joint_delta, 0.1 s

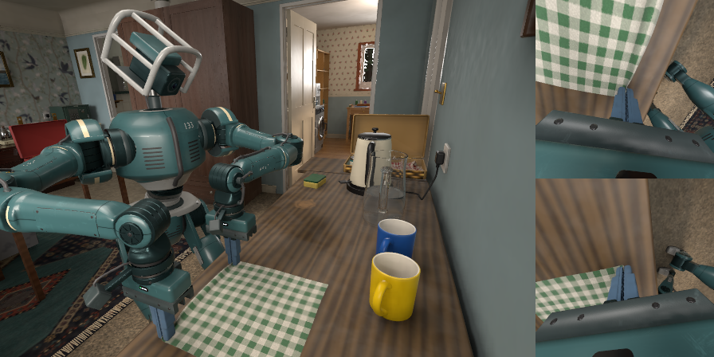R joints 88 38 -93 80 -91 85 -73, 545 -220 13, 1 0 -100, -91 -42 -1, 2. L joints 84 11 -87 86 84 -91 10, 452 -16 13, 0 0 -100, -91 -42 0, 2. Torso joints 326. Base. Camera 954 -315 413, -73 60 -32, 65 76 -4

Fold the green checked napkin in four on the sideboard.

R498490499485500500495498 L498501498494498502493498 B500500500
